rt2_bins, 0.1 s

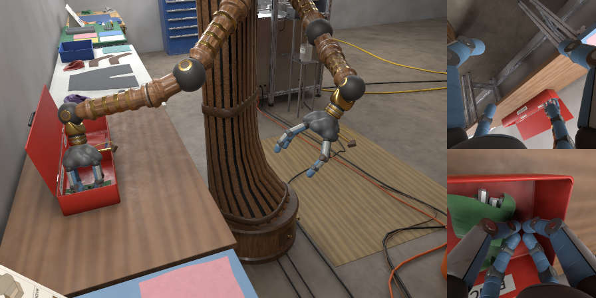R -213 -915 890, 26 -23 -94, 1 -97 24, 12, tips 0 -16 179, 16 0 179, 0 16 179, -16 0 179. L 407 -547 990, -44 -39 -81, 69 -72 -2, 160, tips 0 89 179, 90 0 179, 0 -90 179, -90 0 179. Base. Camera 643 -1505 1599, -41 76 -51, 89 46 -3

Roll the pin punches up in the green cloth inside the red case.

0 128 128 126 128 128 128 239 128 128 128 128 128 128 128 128 128 128 128 128 128 128 128 128 128 128 47 128 128 128 128 128 128 128 128 128 128 128 128 128 128 128
